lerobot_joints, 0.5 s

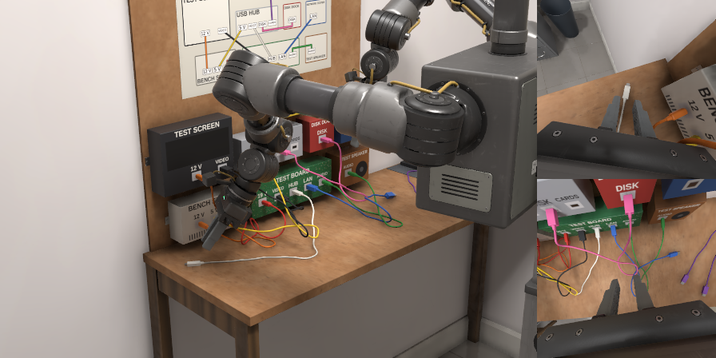R joints 124 21 -121 128 -62 0 16, 475 -175 214, 26 -2 -97, -9 -100 0, 25. L joints 98 6 -134 88 -70 -18 42, 614 232 57, 39 42 -82, 73 -68 0, 23. Torso joints 731. Base. Camera -489 1357 780, 60 -73 -35, -78 -63 -2
{"right_j1.pos": 123.6, "right_j2.pos": 21.4, "right_j3.pos": -121.0, "right_j4.pos": 127.6, "right_j5.pos": -62.0, "right_j6.pos": 0.1, "right_j7.pos": 16.3, "right_grip.pos": 22, "left_j1.pos": 98.3, "left_j2.pos": 5.9, "left_j3.pos": -133.6, "left_j4.pos": 88.5, "left_j5.pos": -69.9, "left_j6.pos": -17.6, "left_j7.pos": 41.7, "left_grip.pos": 21, "t1.pos": 730.7, "forward.pos": 0.0, "left.pos": 0.0, "turn_left.pos": 0.0}

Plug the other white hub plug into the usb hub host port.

{"right_j1.pos": 123.5, "right_j2.pos": 21.4, "right_j3.pos": -121.0, "right_j4.pos": 127.4, "right_j5.pos": -62.0, "right_j6.pos": 0.2, "right_j7.pos": 16.2, "right_grip.pos": 22, "left_j1.pos": 95.4, "left_j2.pos": 7.5, "left_j3.pos": -133.5, "left_j4.pos": 84.7, "left_j5.pos": -67.6, "left_j6.pos": -19.9, "left_j7.pos": 36.5, "left_grip.pos": 21, "t1.pos": 730.8, "forward.pos": 0.1, "left.pos": 0.0, "turn_left.pos": 0.0}
